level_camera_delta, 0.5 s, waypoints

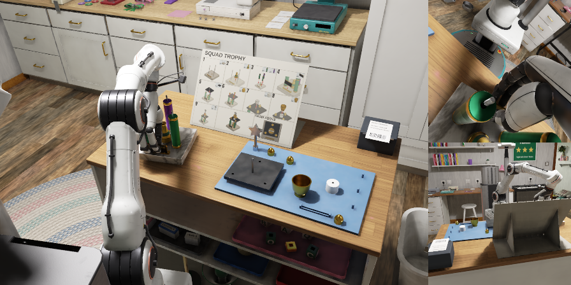R -242 804 1088, 5 99 12, -27 13 -96, 14, tips 21 49 177, 34 84 178, 9 85 178, -14 58 93, -30 56 85. Base. Camera 1650, -3 59 80, 100 5 0

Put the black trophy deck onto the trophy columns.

R502499507500500500501t500500500i500500500m500500500r500500500l500500500 B500500500
